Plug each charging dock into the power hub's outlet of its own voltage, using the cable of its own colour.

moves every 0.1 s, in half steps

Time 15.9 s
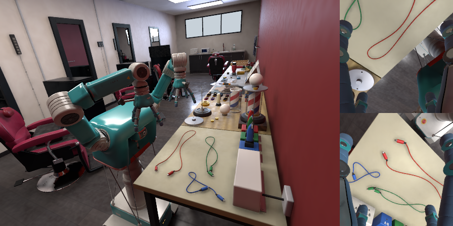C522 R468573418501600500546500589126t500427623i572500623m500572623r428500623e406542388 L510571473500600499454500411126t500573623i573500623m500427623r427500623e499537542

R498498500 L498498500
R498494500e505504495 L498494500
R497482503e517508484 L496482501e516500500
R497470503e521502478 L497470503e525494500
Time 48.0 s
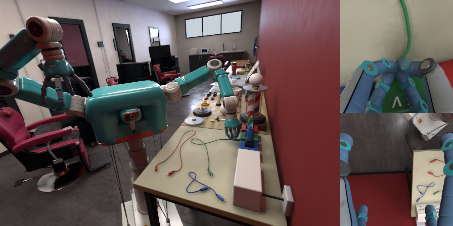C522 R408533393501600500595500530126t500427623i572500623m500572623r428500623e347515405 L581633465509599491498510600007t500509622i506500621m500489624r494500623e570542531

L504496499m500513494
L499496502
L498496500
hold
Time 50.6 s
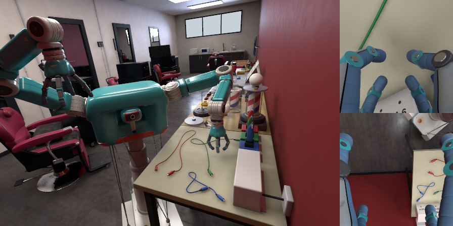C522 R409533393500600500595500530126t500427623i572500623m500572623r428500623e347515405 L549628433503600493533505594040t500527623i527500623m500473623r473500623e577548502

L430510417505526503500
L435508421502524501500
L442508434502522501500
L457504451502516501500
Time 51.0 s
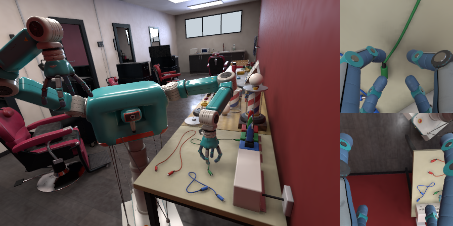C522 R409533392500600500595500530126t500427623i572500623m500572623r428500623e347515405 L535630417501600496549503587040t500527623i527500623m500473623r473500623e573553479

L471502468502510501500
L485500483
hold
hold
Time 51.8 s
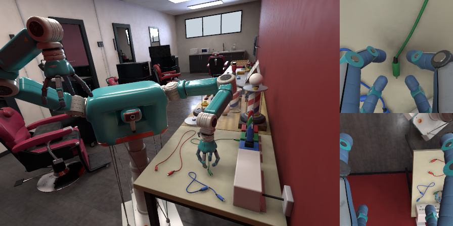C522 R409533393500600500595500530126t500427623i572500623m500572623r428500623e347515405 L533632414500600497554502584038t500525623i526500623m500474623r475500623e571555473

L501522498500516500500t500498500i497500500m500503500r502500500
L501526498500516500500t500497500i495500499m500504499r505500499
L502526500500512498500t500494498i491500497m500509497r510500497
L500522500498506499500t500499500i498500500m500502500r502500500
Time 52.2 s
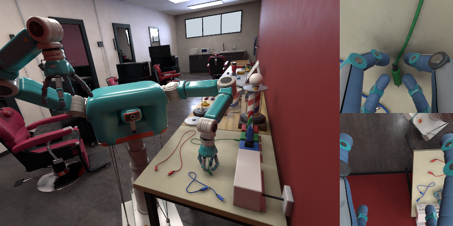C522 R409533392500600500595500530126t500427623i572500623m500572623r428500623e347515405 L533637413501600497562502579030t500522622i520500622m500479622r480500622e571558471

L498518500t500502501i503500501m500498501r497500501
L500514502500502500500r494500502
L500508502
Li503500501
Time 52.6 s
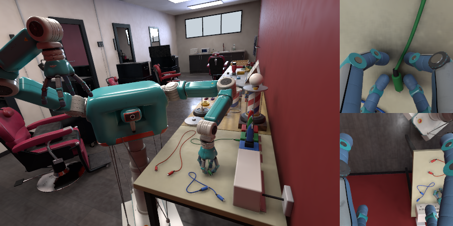C522 R408533393500600500595500530126t500427623i572500623m500572623r428500623e347515405 L533640413501600496563502577032t500522622i521500622m500477623r477500623e571560471

Lt500497501i497500501m500504501r504500500
hold
Lt500496501r505500500
Lt500495500i495500500m500506500r505500500
Lt500494500i495500500m500506500r505500500
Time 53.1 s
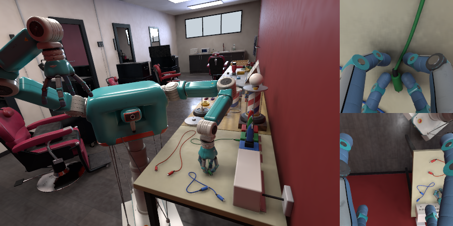C522 R408533393500600500595500530126t500427623i572500623m500572623r428500623e347515405 L533640413501600497563502578026t500520624i518500623m500481624r482500623e571560471

Li495500500m500506499r505500500
Lt500494500i495500500m500501499r501500500
Lt500494499i495500500r500500499
Lt500494499i495500500
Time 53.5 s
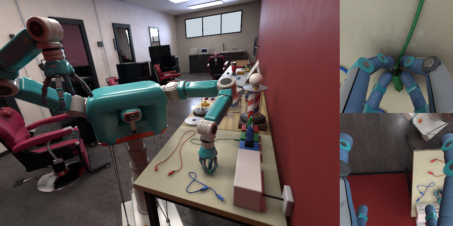C522 R408533393500600500595500530126t500427623i572500623m500572623r428500623e347515405 L533640413501600497563502577019t500515624i513500623m500483624r483500624e571560471

Lt500494500
Lt500497498i495500497m500507497r507500497
Lt500493496i489500494m500514494r514500494
Lt500489493i484500490m500519491r519500491
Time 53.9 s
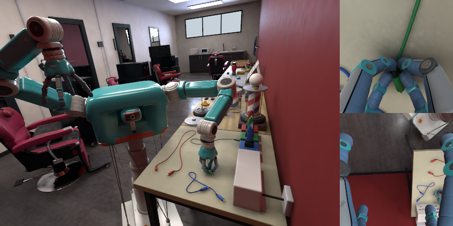C522 R408533393500600500595500530126t500427623i572500623m500572623r428500623e347515405 L533640413501600497563502577014t500511623i509500622m500484623r484500622e571560471

Lt500490495
Li487500492
hold
hold
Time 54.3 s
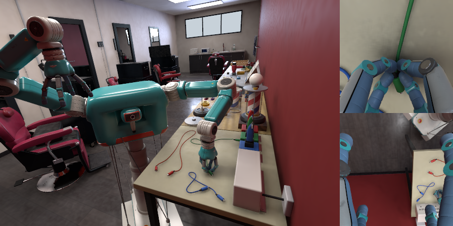C522 R409533393500600500595500530126t500427623i572500623m500572623r428500623e347515405 L533640413501600496563502577009t500509622i507500621m500487622r487500622e571560471

L498486499500498502500
L497470497500494502500
L495454489500484500500e495474495
L490450484500474500500
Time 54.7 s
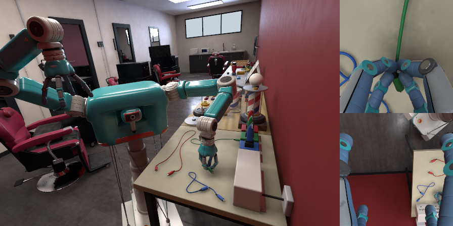C522 R409533393500600500595500530126t500427623i572500623m500572623r428500623e347515405 L532633411500600497556502583009t500509622i507500622m500487622r486500622e570557471

L489458482500472498500
L492472485500478498500
L494486493
hold
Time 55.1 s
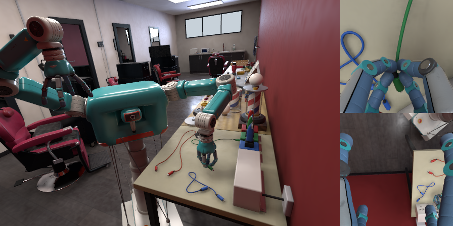C522 R409533392500600500595500530126t500427623i572500623m500572623r428500623e347515405 L531629409502600497545502589009t500509622i507500622m500487622r486500622e569554468

hold
L500496500
L500496500498498500500
L503496497498492500500
L506496492498484499500
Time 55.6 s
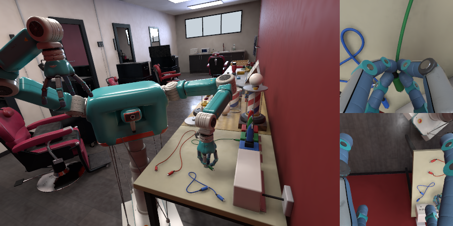C522 R409533393500600500595500530126t500427623i572500623m500572623r428500623e347515405 L531629408501600496543503590009t500509622i507500621m500487622r486500622e569554468

L510492483495472497500
L514490474493464496500
L521490468491454496500
L524494465490450494500
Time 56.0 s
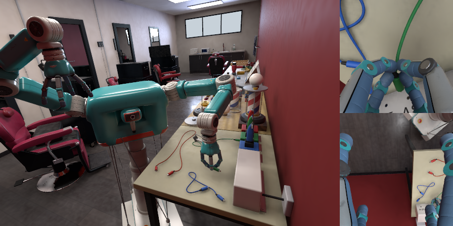C522 R409533392500600500595500530126t500427623i572500623m500572623r428500623e347515405 L535627402506599492513507599009t500509622i507500621m500487622r486500622e568554467

L525508467492456494500
L522522474495466495500
L519528485498478499500
L515526494500490498500
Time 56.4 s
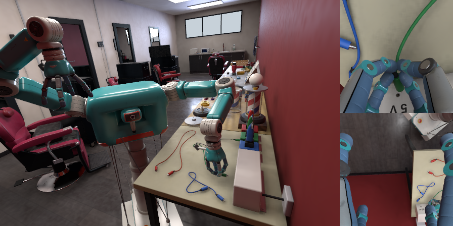C522 R409533392500600500595500530126t500427623i572500623m500572623r428500623e347515405 L540632396511599491491510599009t500509622i507500621m500487622r486500622e566557463

L508514500
hold
hold
L503498489500500502500e493498489
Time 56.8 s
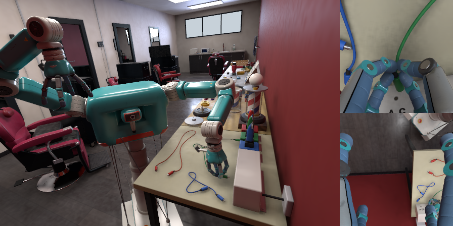C522 R409533393500600500595500530126t500427623i572500623m500572623r428500623e347515405 L541634396511599491490510599009t500509622i507500621m500487622r486500622e566558463

L507498478
L509498477
L512498483
L514498488
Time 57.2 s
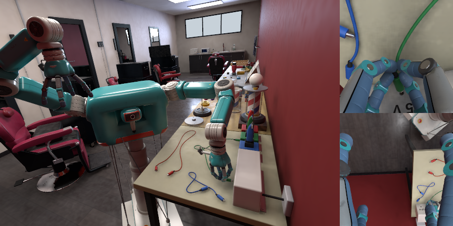C522 R409533392500600500595500530126t500427623i572500623m500572623r428500623e347515405 L543634391510599491490510599009t500509622i507500621m500487622r486500622e565559460

L513496493498500499500
L510494498494500493500
L508492498491500490500
L510492498491500488500
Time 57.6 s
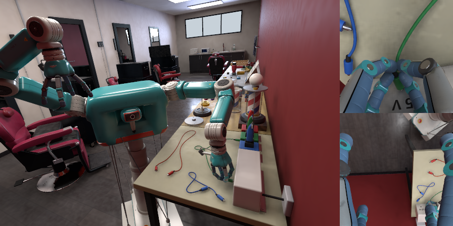C522 R408533393500600500595500530126t500427623i572500623m500572623r428500623e347515405 L544633390515598487491514599008t500509622i507500621m500487622r487500622e565559460

L514492497491498490500
L521492493494498493500
L529492491
L533492490
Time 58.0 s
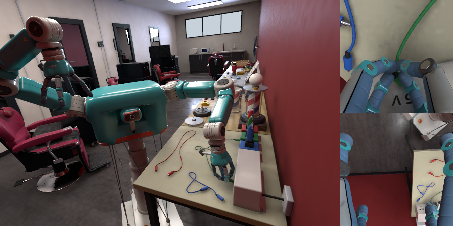C522 R408533393500600500595500530126t500427623i572500623m500572623r428500623e347514405 L545633390517597485492517598008t500509622i507500621m500488622r487500622e565558461

L536494489
L534496489
hold
hold
L535496493
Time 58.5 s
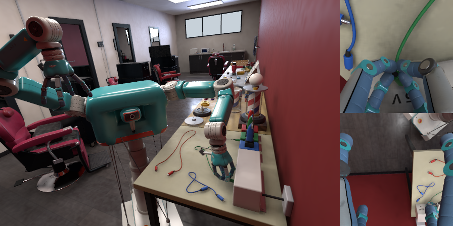C522 R408533393501600499595500530126t500427623i572500623m500572623r428500623e347514405 L545632390516598485492516598008t500509622i507500621m500487622r487500622e565558461

L536496495
L536496495
hold
L536496495
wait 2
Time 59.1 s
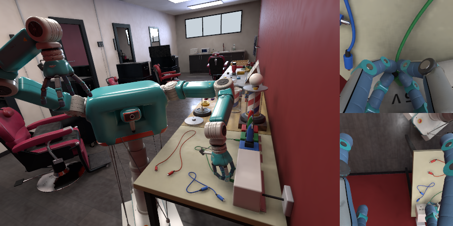C522 R408533393501600500595500530126t500427623i572500623m500572623r428500623e347514405 L545632390516598485493516598008t500509622i507500621m500487622r487500622e565558461

L539496499
L539496501
hold
hold
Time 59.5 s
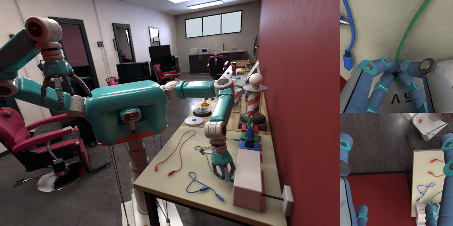C522 R408533393501600500595500530126t500427623i572500623m500572623r428500623e347514405 L546632390516598485493516598008t500509622i507500621m500487622r487500622e566558462

L539496499496494491500
L536494497
L536492495496494491500
L535490493496494491500
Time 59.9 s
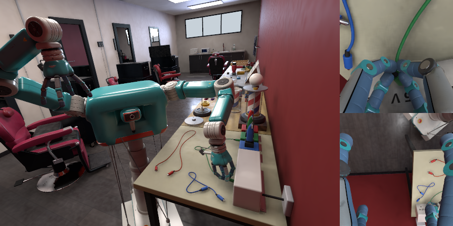C522 R408533393501600500595500530126t500427623i572500623m500572623r428500623e347515405 L546632390517597484493518598008t500509622i507500621m500487622r487500622e566558462

L535490493496494491500
hold
hold
L526492498
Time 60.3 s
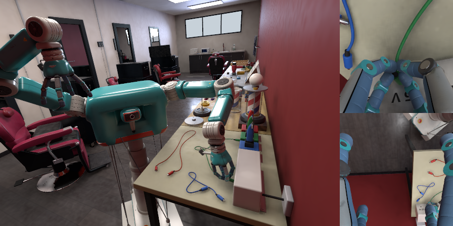C522 R408533393501600500595500530126t500427623i572500623m500572623r428500623e347514405 L546632390519597483493518598008t500509621i507500621m500487622r487500622e565558461

L514492499
L504494501
L497494503
L495494503
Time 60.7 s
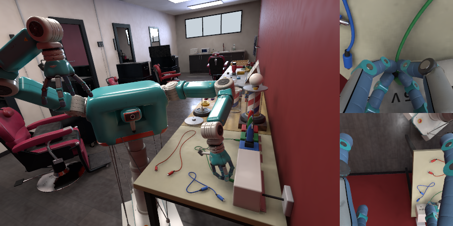C522 R409533392500600500595500530126t500427623i572500623m500572623r428500623e347514405 L545632390521596483492519598009t500509621i507500621m500487623r487500622e565558461

hold
hold
hold
hold
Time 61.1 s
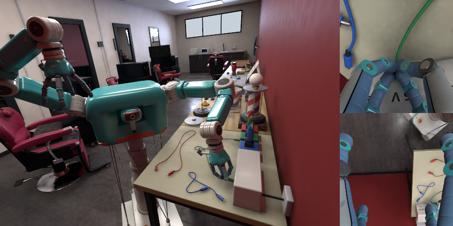C522 R409533392500600500595500530126t500427623i572500623m500572623r428500623e347514405 L545632390522596483492520598008t500509622i507500621m500488622r492500620e565558461

Lt500495498i492500496m500510495r505500498
Lt500494497i490500495m500511494r507500497
Lt500493496i488500493m500513493r508500495
L500498500t500491495i486500492m500515492r510500494
L500500500503500503500t500492496i488500493m500514493r509500495
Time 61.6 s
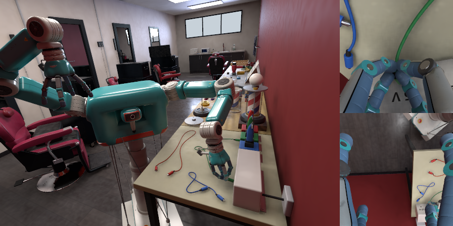C522 R409533393500600500595500530126t500427623i572500623m500572623r428500623e347515405 L545632390522596482492520598008t500509622i507500621m500488622r493500620e565558461

L498504500504500507500t500491495i486500492m500515492r510500494e497498497
L497506503506500507500
L495504503506500507500
L489502505506500507500t500492496i488500494m500513494r508500496
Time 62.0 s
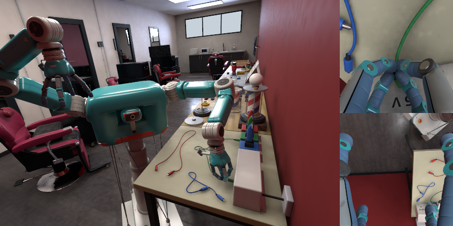C522 R409533392500600500595500530126t500427623i572500623m500572623r428500623e347515405 L544633390517598486490516598008t500509622i507500622m500488622r493500620e565558460

L485500508503502505500t500494496i490500494m500511494r506500496
L489496507t500494497i491500495m500510495r505500497
Lt500496498i493500497m500508496r503500499
hold
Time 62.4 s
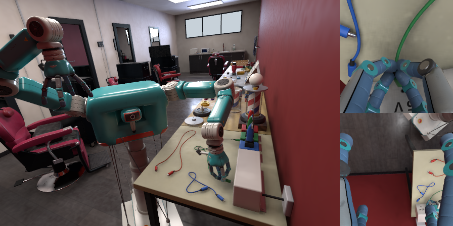C522 R409533393500600500595500530126t500427623i572500623m500572623r428500623e347515405 L542633391515598488491514599008t500509622i507500622m500488623r493500620e565558460

L500498502
hold
hold
hold
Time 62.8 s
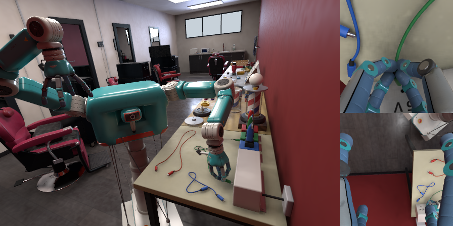C522 R409533392500600500595500530126t500427623i572500623m500572623r428500623e347515405 L542633391515598488491514599008t500509622i507500622m500488623r492500621e565558460

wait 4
Lr504500498
Lt500495497
L499496502497498497500i492500496m500509496
L499496502494496491500r505500497
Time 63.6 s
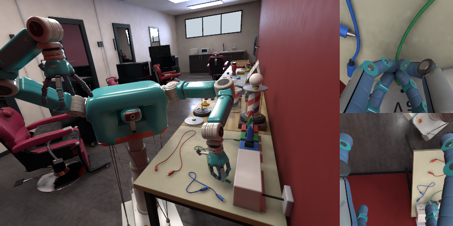C522 R409533392500600500595500530126t500427623i572500623m500572623r428500623e347515405 L542633391515598487491514599008t500509622i507500622m500488623r492500621e565558460

L497496503491496488500m500510495
L497496503490496486500t500494497i491500495
L498496500490498486500
L500496500491498490500
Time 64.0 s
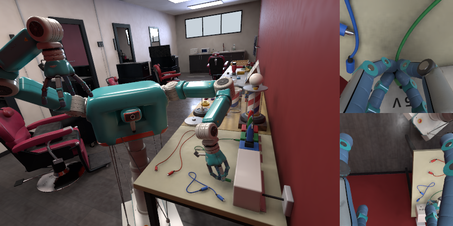C522 R409533392500600500595500530126t500427623i572500623m500572623r428500623e347515405 L542633391524595482489521597008t500509622i507500622m500488623r492500621e564557460

L504496499494498493500r506500497
L508496498
L508498498
L510500498
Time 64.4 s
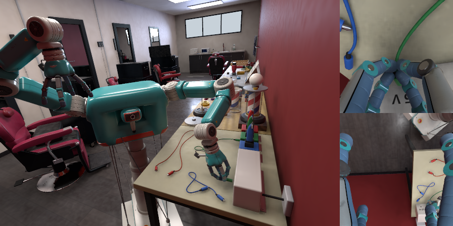C522 R409533392500600500595500530126t500427623i572500623m500572623r428500623e347515405 L543633391528593479489525596008t500509623i507500622m500488623r492500621e564557460

L512498497
L516498496i490500495m500511495r506500497
L521498493t500492496i489500494m500512494r507500496
L525498492t500491495i487500493m500514493r509500495
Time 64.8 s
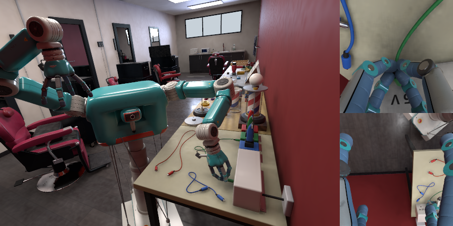C522 R408533393500600500595500530126t500427623i572500623m500572623r428500623e347515405 L544633390528594479490525596008t500509623i507500622m500488623r493500621e564558460

L529496491t500490494i485500491m500516491r510500494
L535496491r511500494
L531498492
hold
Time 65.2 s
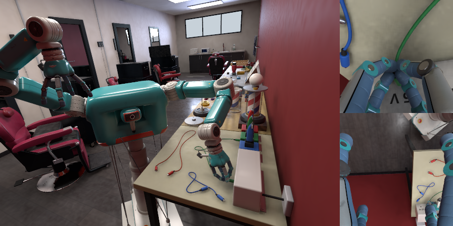C522 R408533393501600500595500530126t500427623i572500623m500572623r428500623e347515405 L546633390527594479490524597008t500509623i507500622m500488623r493500621e565558460

hold
hold
L521496495
L512496497
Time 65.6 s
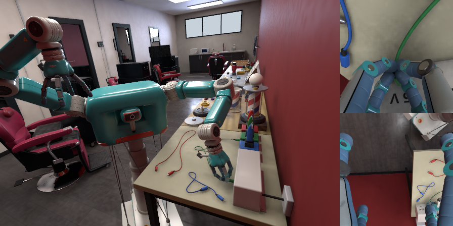C522 R408533393501600500595500530126t500427623i572500623m500572623r428500623e347515405 L546633390527594479490524596008t500509623i507500622m500488623r493500621e565558460

L502496501
L495498503r511500493
L495498503
L495496503t500492495i488500493m500513493r508500495
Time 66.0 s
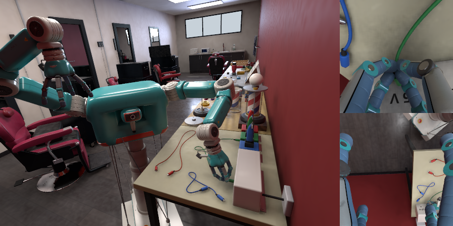C522 R409533392500600500595500530126t500427623i572500623m500572623r428500623e347515405 L545633390529593479489525596008t500509623i507500622m500488623r493500621e565558460

Lt500495497i493500496m500508496r503500498
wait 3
Lt500499499i498500498m500504498r500500499
Lt500506500i507500500m500497499r493500501
Lt500511500i513500501m500492500r488500502
Lt500512501i514500502m500492501r487500503
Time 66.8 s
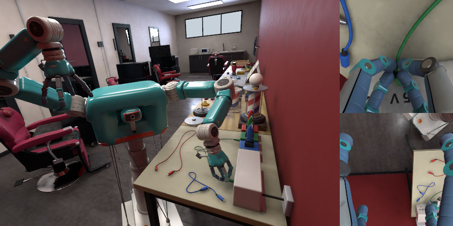C522 R409533392500600500595500530126t500427623i572500623m500572623r428500623e347515405 L545633390529593479489525596015t500514622i512500622m500485622r488500621e564558460

Li510500501r491500502
Lt500503501r496500501
Li501500500m500499500
hold
hold
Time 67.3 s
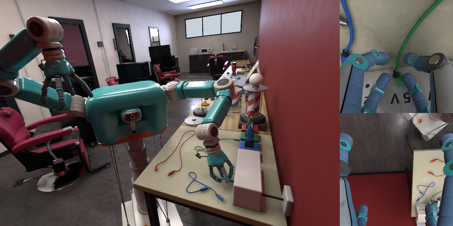C522 R409533392500600500595500530126t500427623i572500623m500572623r428500623e347515405 L545633390528593479489525596028t500521624i521500623m500479623r479500623e564558460

L495482503
L490468502t500503500i504500500m500496500r496500500
L483458498503508503500t500506500i506500500m500494500r494500500e496474499
L477458489509516510500
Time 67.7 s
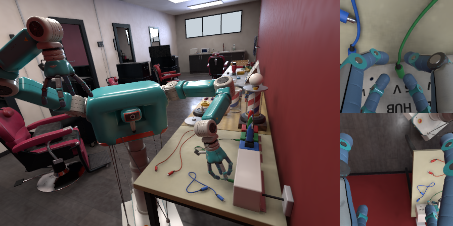C522 R409533393500600500595500530126t500427623i572500623m500572623r428500623e347514405 L543628390527594479491524597033t500524624i523500623m500477623r477500623e564555460

L472480470515528517500
L470510456522536521500
L474520453524538521500
L478518460521534517500
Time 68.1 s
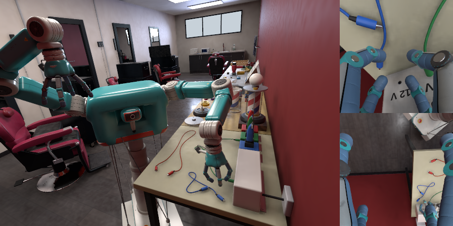C522 R409533392500600500595500530126t500427623i572500623m500572623r428500623e346514405 L536628382509599489513510599040t500527624i527500623m500474623r474500623e559557453

L483512471516526513500
L489506480510518508500
L494502491
hold
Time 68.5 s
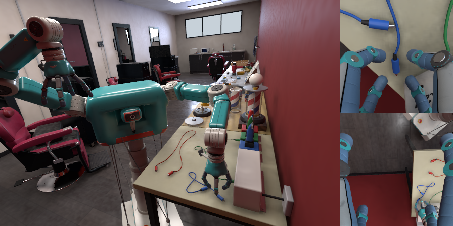C522 R409533392500600500595500530126t500427623i572500623m500572623r428500623e346514405 L533631377501600497526502597040t500527624i527500623m500473623r473500623e554561447

hold
L500496502500500500500
hold
hold
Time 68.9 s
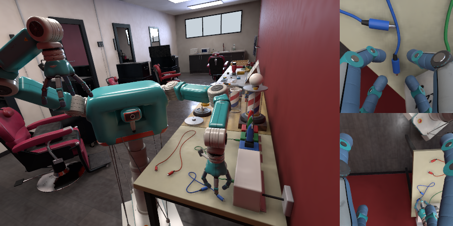C522 R409533392500600500595500530126t500427623i572500623m500572623r428500623e346514405 L533630377501600497526502597040t500527624i527500623m500473623r473500623e553561447

L499512502t500494500i496500500m500505500r505500500
L497526503500498500500i495500500r506500500
L497532503i495500500m500505500
L497530503500498500500t500496498i495500498m500505498r505500498
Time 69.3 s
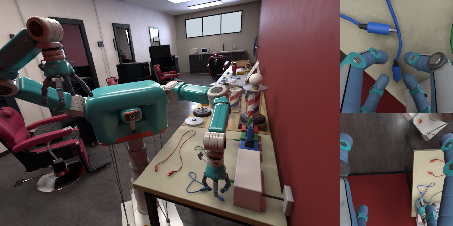C522 R409533392500600500595500530126t500427623i572500623m500572623r428500623e346514405 L533635377501600497525502597031t500522624i523500623m500478623r478500623e553564446

L497524503t500499500i498500500m500502500r501500500
L499518502
L500510502
hold
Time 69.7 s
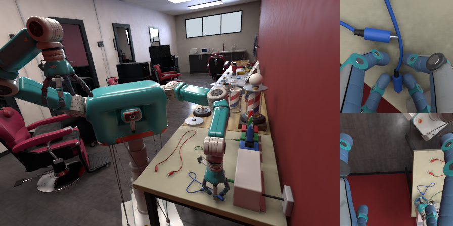C522 R409533393500600500595500530126t500427623i572500623m500572623r428500623e346514405 L532639378501600497524502597027t500520623i521500623m500479623r479500623e553567446

Lt500501500
Lt500496500i496500500m500504500r505500500
Lt500495500i495500500m500505500r506500500
Lm500505500
